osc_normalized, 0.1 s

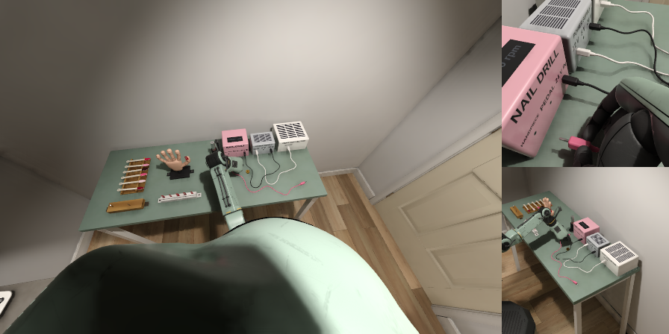R 550 379 35, 25 53 -81, 53 -78 -34, 1, tips 24 41 129, 25 67 131, 8 54 75, -14 52 67. Base. Head 25 56. Camera 94 31 834, 51 24 -83, 43 -90 0

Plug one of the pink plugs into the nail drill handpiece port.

[0.011, 0.014, 0.000, 0.000, 0.000, 0.000, 1.00, 0.000, 0.000, 0.000, 0.000, 0.000, 0.000, 0.000, 0.000, 0.000, 0.000, 0.000, 0.000, 0.000, 0.000, 0.000, 0.000, 0.000]
